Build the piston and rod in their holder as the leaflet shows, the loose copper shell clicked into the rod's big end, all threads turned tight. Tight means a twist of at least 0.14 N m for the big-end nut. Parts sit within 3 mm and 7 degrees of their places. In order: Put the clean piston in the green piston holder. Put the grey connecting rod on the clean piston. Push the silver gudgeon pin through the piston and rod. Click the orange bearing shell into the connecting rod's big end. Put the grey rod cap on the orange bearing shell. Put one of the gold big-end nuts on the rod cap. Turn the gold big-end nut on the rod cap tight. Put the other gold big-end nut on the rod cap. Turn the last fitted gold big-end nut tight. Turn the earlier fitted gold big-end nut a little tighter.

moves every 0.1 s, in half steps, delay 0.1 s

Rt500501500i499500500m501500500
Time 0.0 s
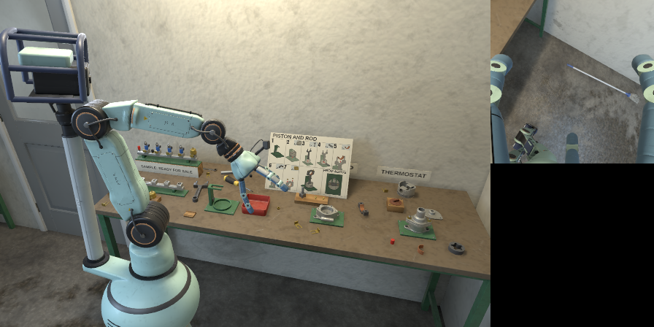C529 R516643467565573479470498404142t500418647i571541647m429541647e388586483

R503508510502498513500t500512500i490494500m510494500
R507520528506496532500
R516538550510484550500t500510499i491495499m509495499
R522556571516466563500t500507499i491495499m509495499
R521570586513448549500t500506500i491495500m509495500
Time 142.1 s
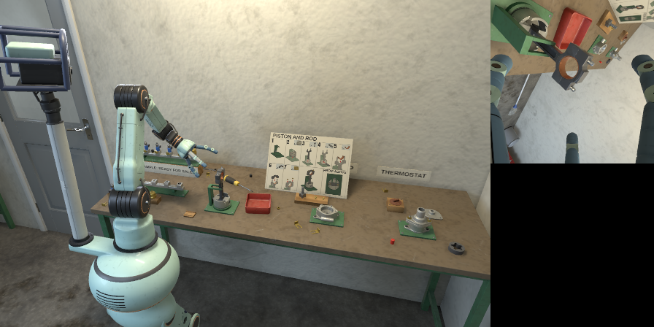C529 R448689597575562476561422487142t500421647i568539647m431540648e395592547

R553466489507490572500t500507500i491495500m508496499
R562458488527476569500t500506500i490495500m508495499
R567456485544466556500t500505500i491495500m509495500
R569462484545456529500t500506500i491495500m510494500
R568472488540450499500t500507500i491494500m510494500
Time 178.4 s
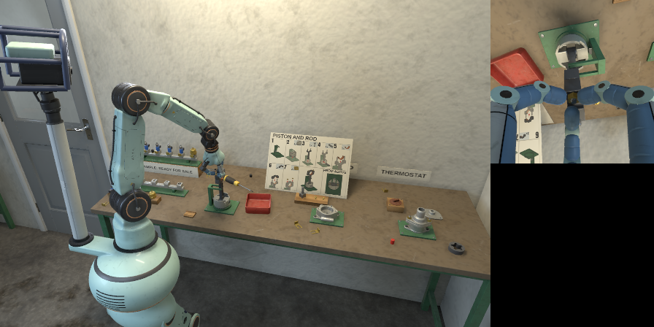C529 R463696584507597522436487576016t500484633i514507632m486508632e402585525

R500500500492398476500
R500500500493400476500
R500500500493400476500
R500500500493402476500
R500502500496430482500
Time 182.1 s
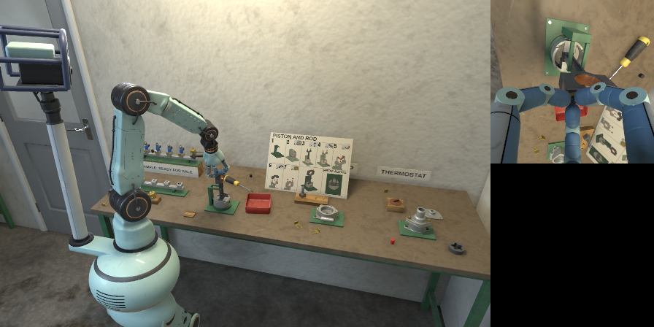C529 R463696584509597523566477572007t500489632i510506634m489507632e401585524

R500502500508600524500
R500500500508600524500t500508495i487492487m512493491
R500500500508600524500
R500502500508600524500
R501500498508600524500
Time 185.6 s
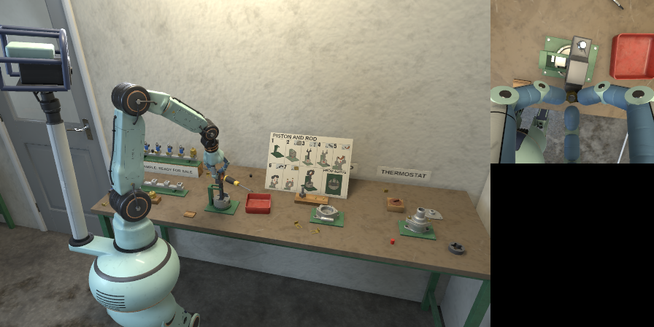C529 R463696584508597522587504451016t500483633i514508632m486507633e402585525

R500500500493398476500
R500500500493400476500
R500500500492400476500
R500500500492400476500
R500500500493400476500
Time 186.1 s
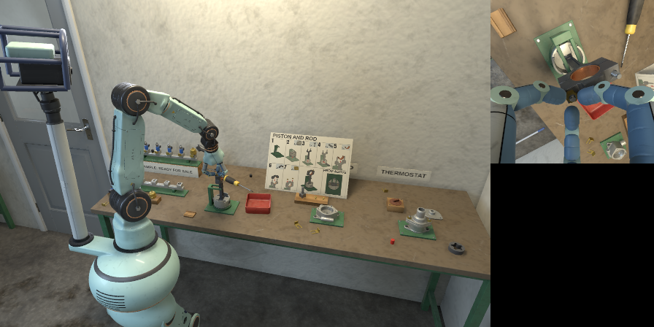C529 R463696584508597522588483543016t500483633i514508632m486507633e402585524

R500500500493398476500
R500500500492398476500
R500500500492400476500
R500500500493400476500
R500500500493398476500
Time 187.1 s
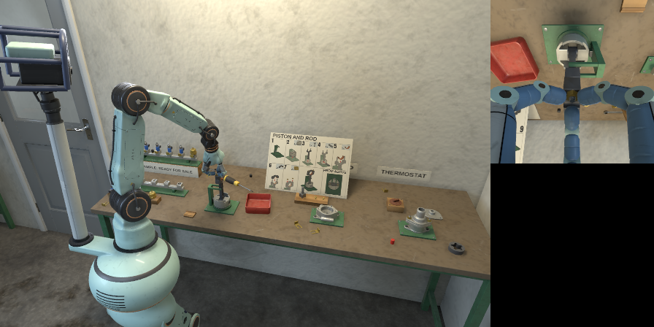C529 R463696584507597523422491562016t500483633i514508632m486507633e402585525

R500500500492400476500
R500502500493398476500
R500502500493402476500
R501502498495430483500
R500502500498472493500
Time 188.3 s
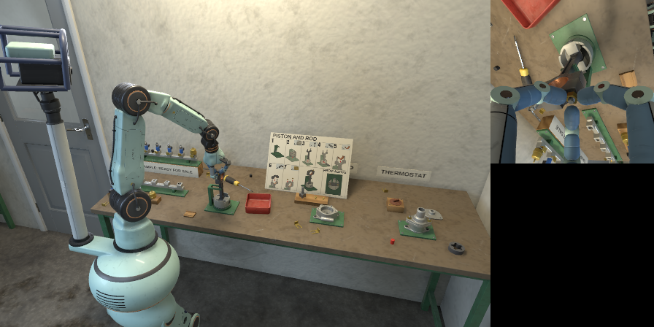C529 R463696584507597522406514470013t500485633i513507633m487507633e402585525

Rt500505500i495497500m505498500
Rt500500499i497499500m501500500
Rt500503497i495497496m504498497
Rm504498496
Rt500503499i495497496m505497497
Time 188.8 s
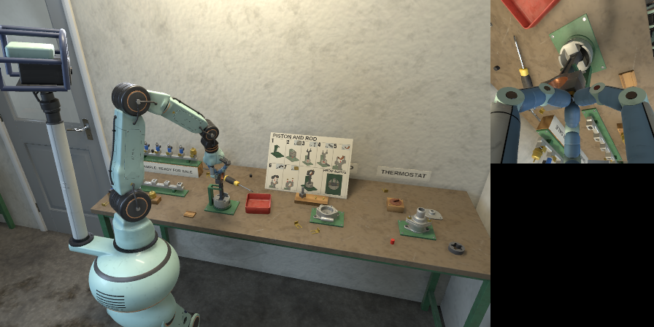C529 R463696584507597522406514470005t500489632i509505633m491505632e402585525

Ri494497496
Rt500504498m505497497
Ri493496495m506496496
R500502500502532507500t500505497i492496495m507496495
R500502500504574518500t500506496i492495494
R500500500507598524500i491496494m508495494
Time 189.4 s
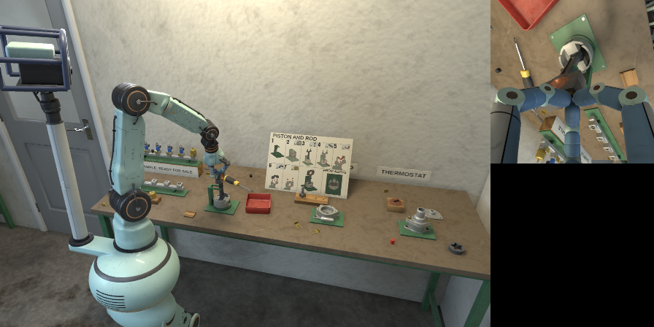C529 R463696584508597522403512479005t500490632i510505633m491505632e402585525

R502500501508606524500t500507496i490495493m508494494
R500502500508606524500t500507495i489495492m509492492
R500502500508606526500
R499502502508604526500t500507495i487495491m510491491
R501500503506604525500t500508495i486495490m510490490
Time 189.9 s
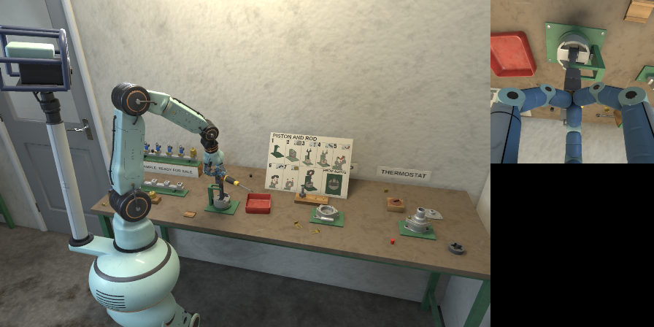C529 R463696584507597523428489569005t500490631i510504633m492507632e402585525

R500500500506604525500
R500500500508604524500
R501500498507592522500
R500500500505574517500i486496490m510489489
R502500501504560514500
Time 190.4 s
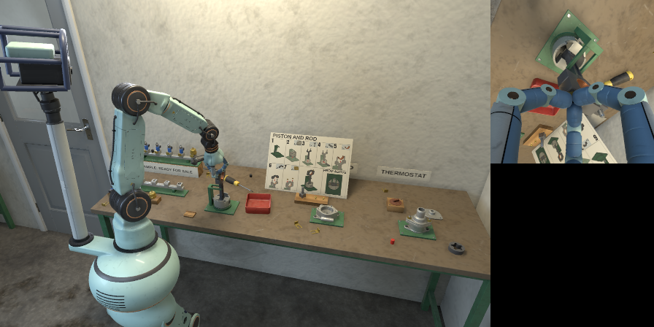C529 R463696584507597523518476595003t500491631i509503633m492507632e402585525

R500502500504558514500
R500502500504558514500i488498492m510489490
R500502500504558514500
R502500501504558514500
R502502501504558512500
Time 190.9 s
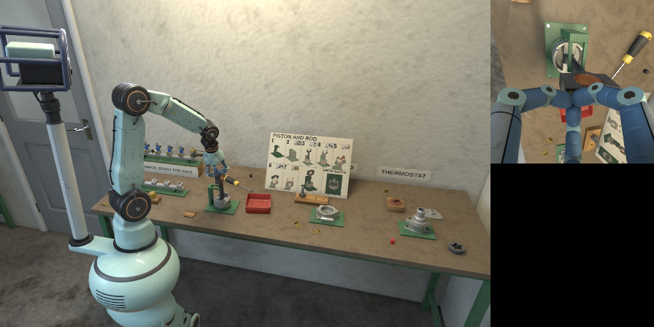C529 R463696584507597522569479569002t500491631i509503632m493506632e402585525

R500502500504558512500
R498502499505556515500i486498491m509490491
R500502500505558515500
R502502501504558514500
R502502501504558514500
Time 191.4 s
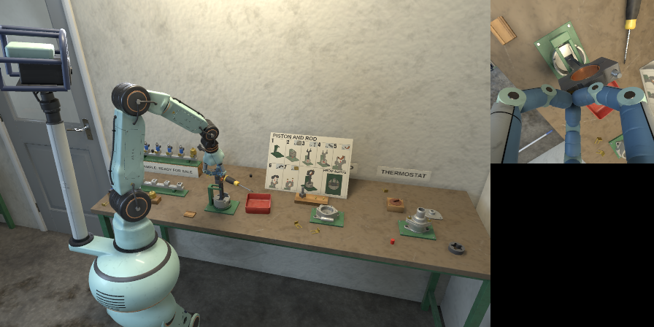C529 R463696584507597523597488521002t500491631i509504633m493505632e402585525

R500502500504558514500
R500502500504558512500
R499502502504558512500
R499502502504558514500
R500502500504558514500
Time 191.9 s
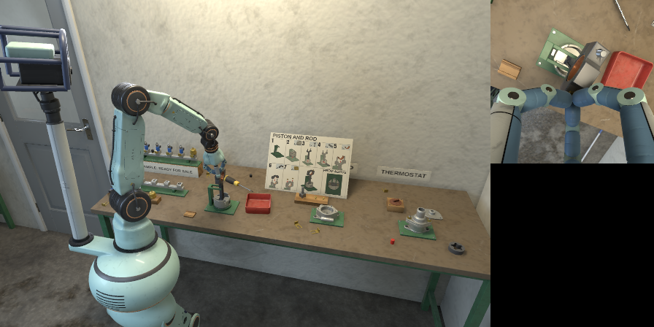C529 R463696584508597522594500467002t500491632i508504633m493505631e402585525

R502502501504558514500
R502502501504558514500
R500502500504558514500
R500502500504558512500
R500502500504558512500
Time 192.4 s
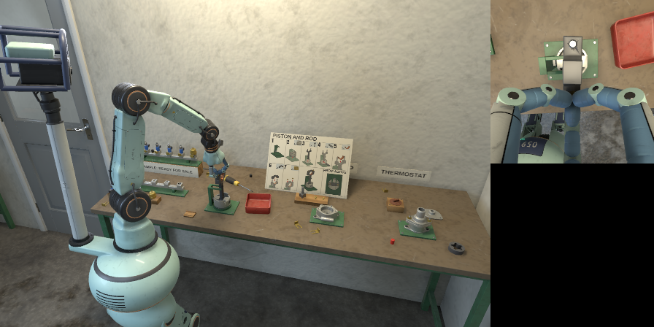C529 R463696584507597522562513423002t500491632i508504633m493505631e402585525

R500502500505558515500t500508493m508491492
R502502501505558515500
R502502501504556514500
R499502502504558514500i488497492
R499502502504558514500
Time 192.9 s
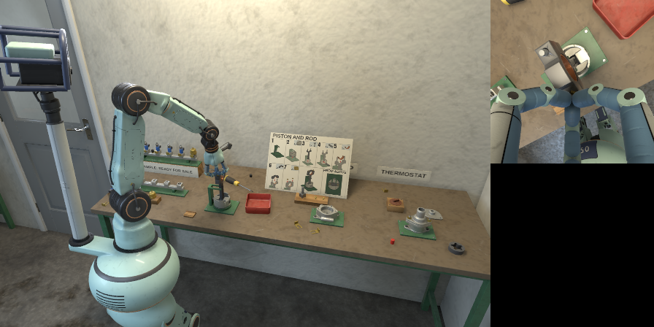C529 R463696584507597522511522403002t500490632i508504632m493504631e402585525

R502502501504558514500
R502502501504558512500
R500502500504558512500
R499502502504556514500
R501502503504556514500t500509492i489497493
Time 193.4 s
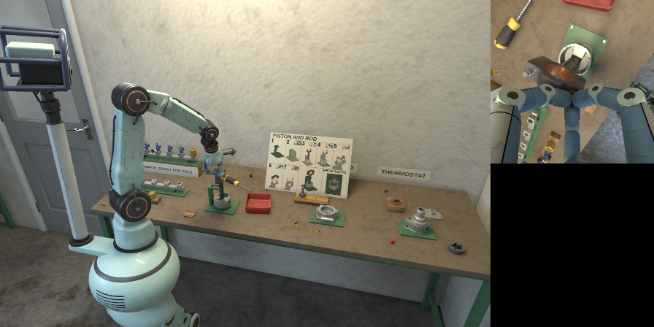C529 R463696584508597522456524414002t500490632i508504632m493504631e402585524

R502502501504558514500
R500502500503540510500
R500502500501516504500
R502502501500504500500
hold
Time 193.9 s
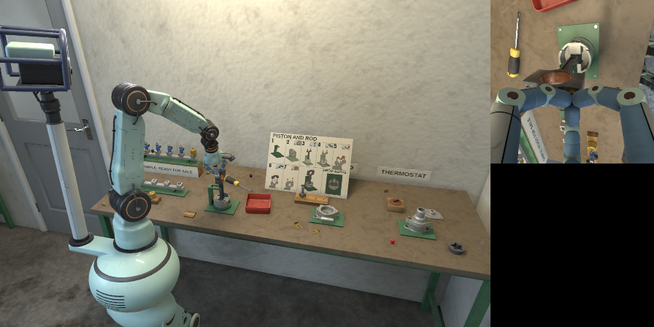C529 R463696584507597522424520438002t500490632i508504632m492504631e402585525

Ri490497494m508493493
R500500500497498503500t500504497i495499498m503496497
R503500499490498505500t500499500i501500500m499500500
R503498499490498503500t500497500i502501500m498501500
Rt500495500i505503500m496503500
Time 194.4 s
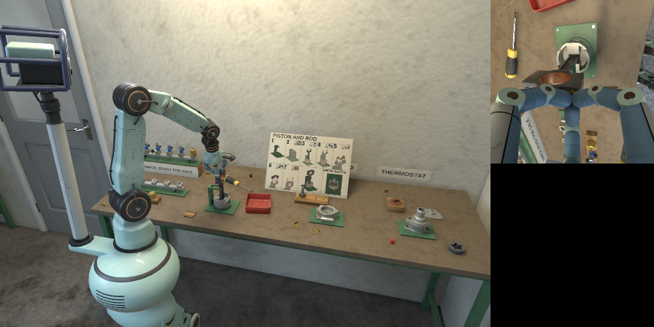C529 R463696584506598519423516438002t500490632i508504632m492504632e403585526

Rt500495500i505503500m495504500
R500500500i504503500
Rm497501501
hold
hold
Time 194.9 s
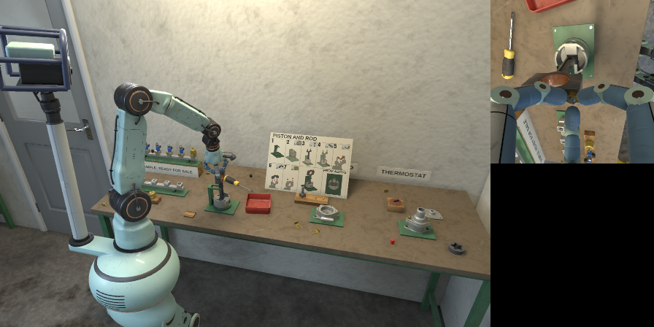C529 R463696584505598517424515437015t500484632i513508632m486508632e403586526

R500502500
R499506502
R499506502
hold
hold
R501502498501504503500
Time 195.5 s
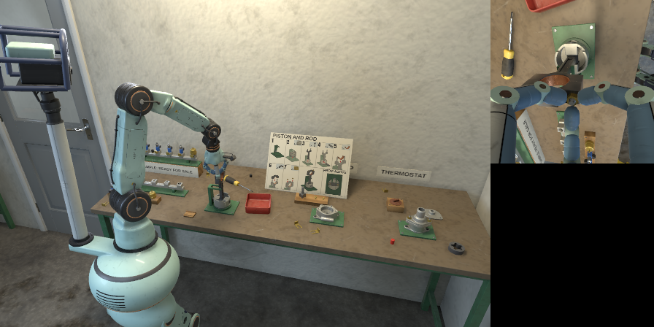C529 R463697584505598517424515437015t500484632i514508632m486508632e404586527

hold
R500500500
hold
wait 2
Rt500505500i496498500m504498500
hold
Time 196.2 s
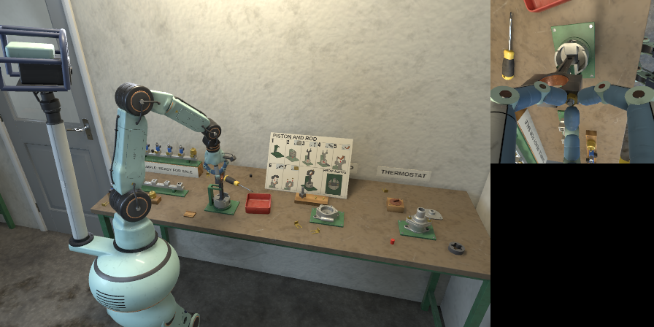C529 R463697584504598518423515438015t500485632i514508632m486508632e404586527

Ri496498500m504498500
Rt500499500i496498500m499501500
Rt500500499i500499500m501499499
Rt500506496i492495494m509495493
Rt500510494i489493490m514492490
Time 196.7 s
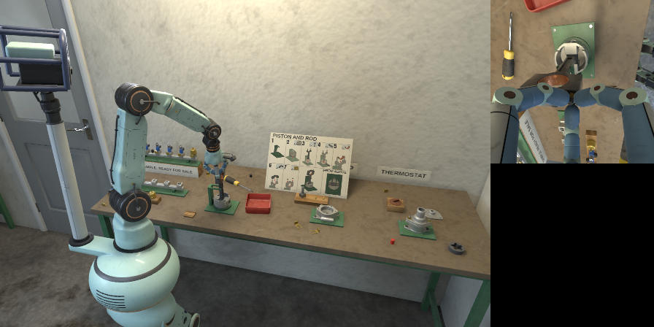C529 R463697584504598518423515438009t500488632i509505633m488507633e404586527

Rt500506497i491495493m511494493
Rt500506497i490496492m511493492
Rt500506496i489496492m511492491
Rt500507496
Rt500507495i488495491m512491490
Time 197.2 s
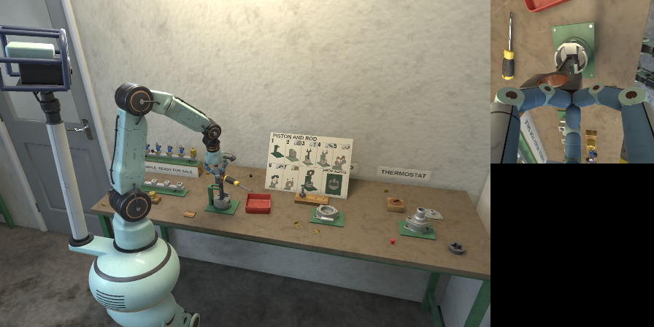C529 R463697584504598518423515438006t500490631i509504632m490507632e404586527

Rt500508495i487495490m513491489
Rm513490489
R500502500500496500500t500509494i486495489m514490488
R500502500501490498500
R502502501501490498500t500510493i485494487m515489486
Ri484494487m516488486
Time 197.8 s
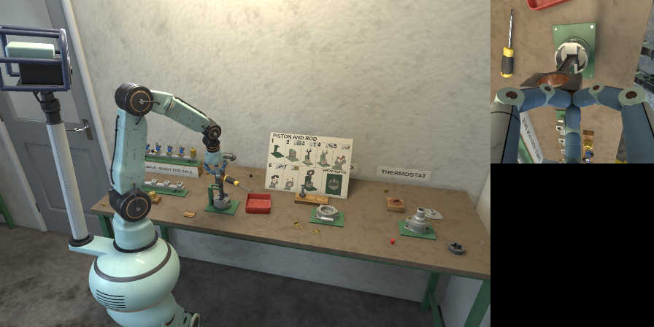C529 R463697584504598518426515435006t500490631i509504632m490507632e404586526

Rt500511493m516488485
R500502500t500511492i483494486m517488484
Ri482493485m518487483
R500498500496500501500t500506496i490496493m510493492
R500494500493500502500t500499500i499500500m501500500
R501494503494500500500t500498500i502501500m498501500
Rt500496500i504502500m497502500
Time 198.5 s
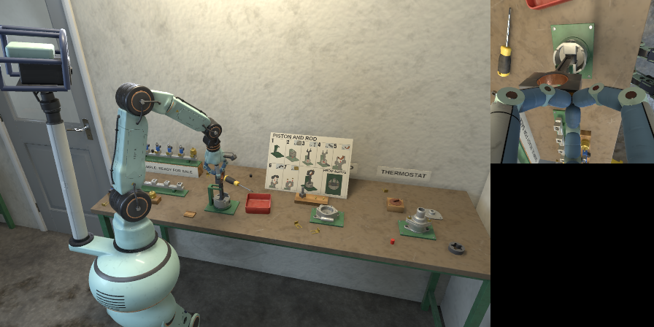C529 R463697584503599516426513434006t500490631i509504632m489507633e404586527

R498498499i505503500
Rt500497501m498501500
Rt500498501i502502501m499500500
hold
hold
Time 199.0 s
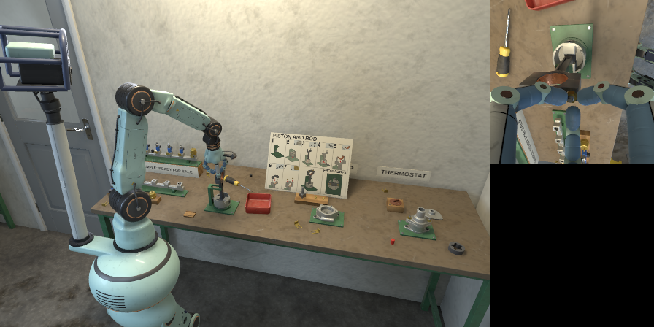C529 R463696584504599514426512434015t500485632i514507632m486509633e404586527

R500504500
R499506502
hold
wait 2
Rt500505500i496498500m504497500
hold
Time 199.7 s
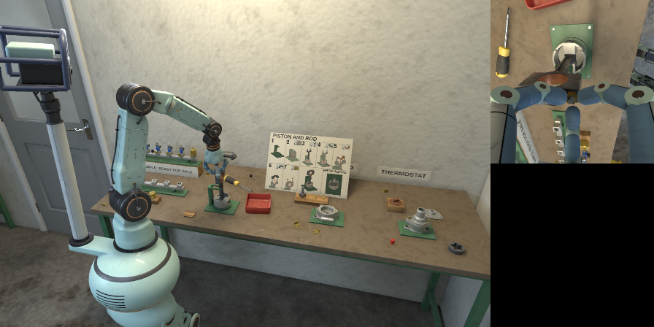C529 R463697584504599514426512434015t500485632i514508633m486508633e405586528

Rt500505500i496498500m504497500
Rt500499500i495497500m505497500
R500502500t500500499i499499499m501499499
Rt500507495i491495493m509495492
Rt500513491i484492486m516492485
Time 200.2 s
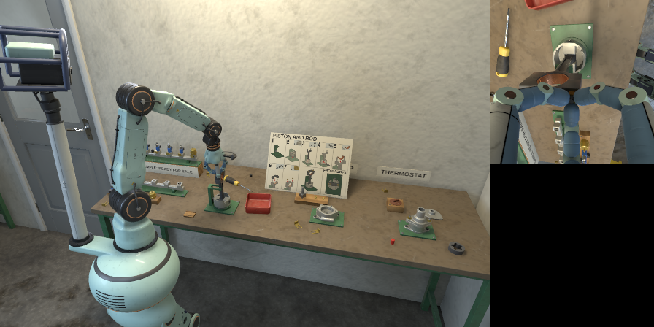C529 R463697584504599514426512434007t500488632i510505633m490505634e404586527

Rt500517487i480489480m521488479
Rt500516488
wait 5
R500500500500496500500
R500500500498490499500
R500500500498492499500
R499500502500496500500
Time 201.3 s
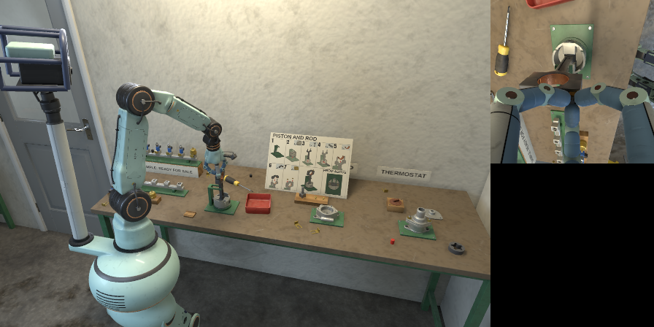C529 R463697584504599514429512431007t500489632i510506633m490506633e405586528

hold
hold
R500498500498500499500t500512492i484490486m517490485
R500494500494500498500t500504498i494496496m507496496
R500494500494500500500t500499500i501501500m499501500
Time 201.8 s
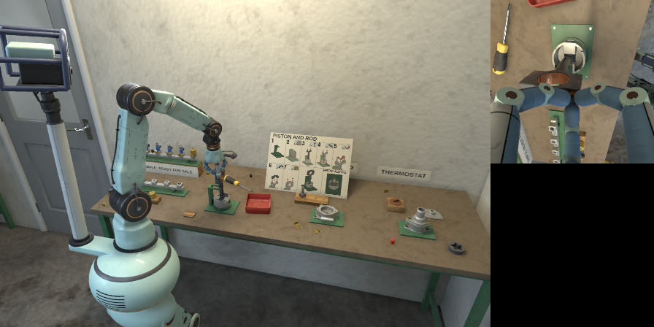C529 R463696584504599513430512430007t500489633i510506633m490506634e405586528

R500496500494492500500t500495500i503503500m497502500
R500498500496456494500i505504501m495503500
R500500500497416490500t500496500
R500500500495398490500i502501500
R500500500495396490500
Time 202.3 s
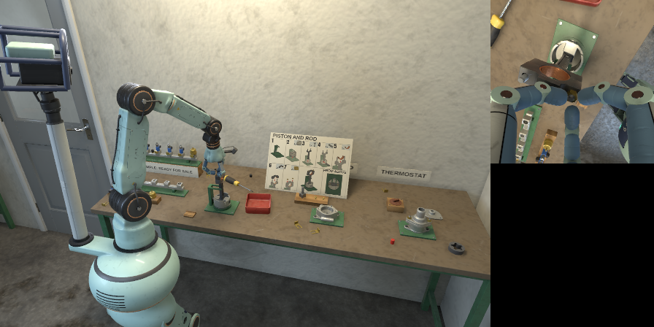C529 R463696584504599510467511406015t500485632i513508633m486508633e405586528

R500500500497394490500
R500500500497392490500
R500500500497392490500m501500499
R500500500497396490500
R500500500495396490500
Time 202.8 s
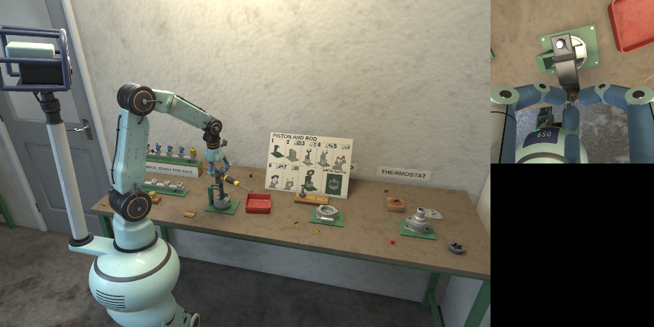C529 R463696584504599510562505422016t500484632i514508633m486508633e405586528

R500500500497402490500
R500504500498438493500
R500508500499478497500
hold
R500502500
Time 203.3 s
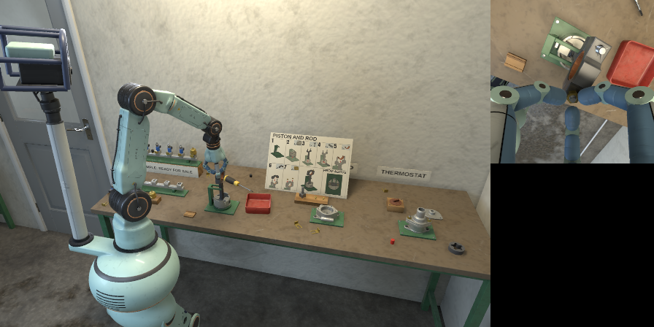C529 R463697584504600509595499469016t500484632i513508632m486508632e405587529

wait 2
R500500500509500499500
R501498498516500497500
R499496497517500495500i502500501
R499498497515494493500i501500500
R500500500508458488500
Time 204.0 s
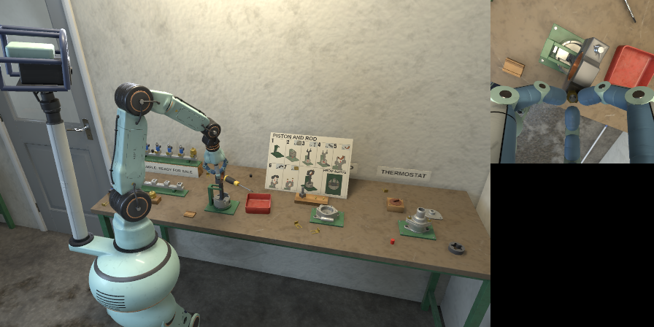C529 R463696584506598518595500469016t500484632i514508633m486508632e403586526

R500500500498420480500
R502500501493402476500
R500500500492398476500
R500500500492398476500
R500500500493400476500
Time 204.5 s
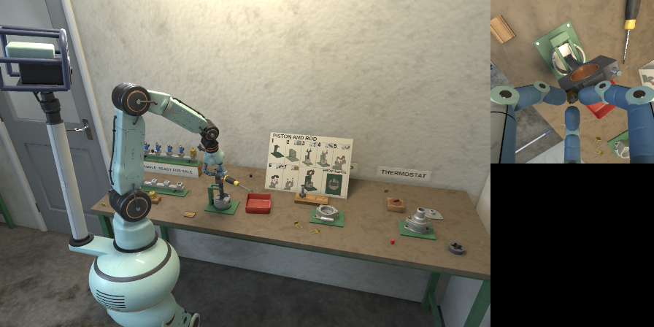C529 R463696584508597523592484537016t500484632i514508632m486508632e402585525

R500500500493398476500
R500500500492398476500
R500500500492400476500
R500500500492398476500
R500500500493398476500
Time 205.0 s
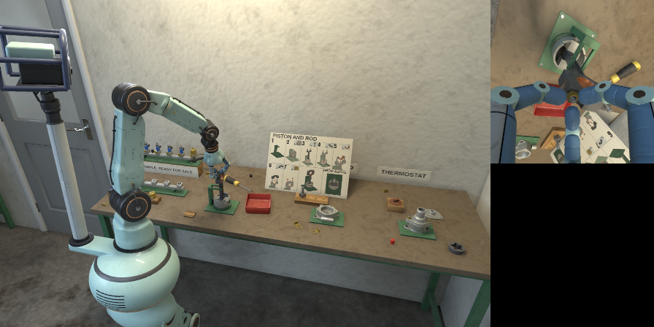C529 R463696584508597522517477596016t500484632i514508632m486508632e402585525

R500500500493398476500
R500500500493400476500
R500500500492400476500
R500500500492400476500
R500500500493400476500
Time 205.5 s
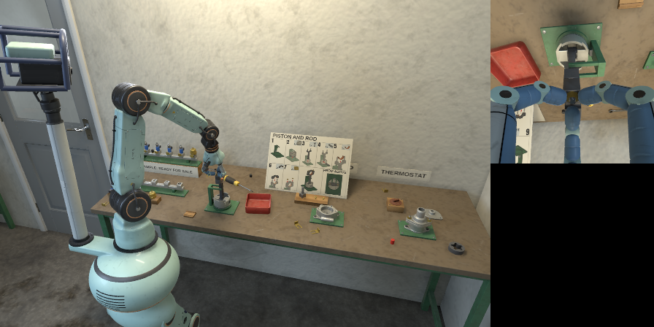C529 R463696584507597522427490568016t500484632i514508632m486508632e402585525

R500500500493398476500
R500500500493398476500
R500500500493400476500
R497500501493420478500
R497500503494458487500
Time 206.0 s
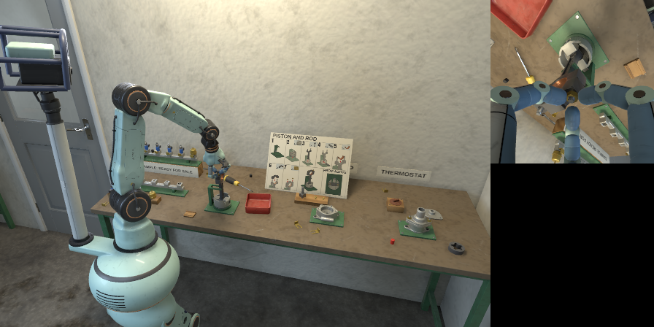C529 R463696584507597522403512479016t500484632i514508632m486508632e402585525

hold
hold
hold
R501502498
R501502496
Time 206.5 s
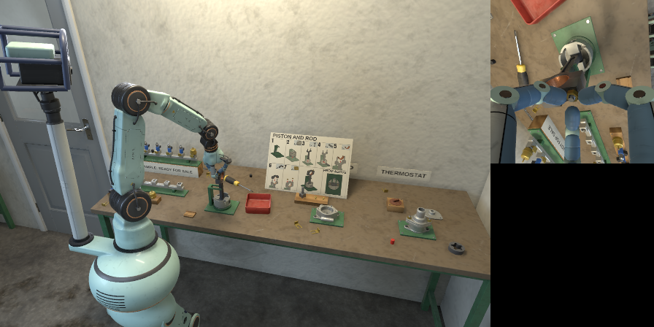C529 R463696584509597521409516461016t500484632i514508632m486508632e402585525

hold
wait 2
Rt500505500i496498500m504497500
hold
Ri496498500m504497500
Rt500504500i496497500m504498500
